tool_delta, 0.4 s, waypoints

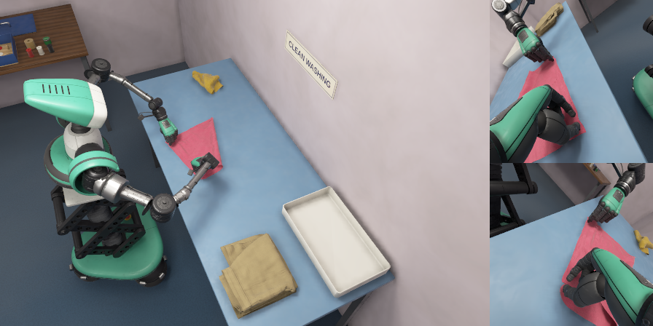R -202 1506 1155, 1 100 0, -63 1 78, 0, tips 15 35 124, 16 57 125, 6 44 70, -10 40 63, -21 39 57. L -381 1505 1373, 1 100 0, -61 0 79, 3, tips 15 -34 124, 16 -61 125, 7 -43 72, -9 -40 64, -21 -39 58. Base. Camera 2320, 2 77 63, 100 -2 0

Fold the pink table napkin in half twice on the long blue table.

R500498504500500501499t500504499i500498499m500500500r500500499l500500499 L500501504499501500497t501489498i502511497m500500499r500499498l500499499 B500500500
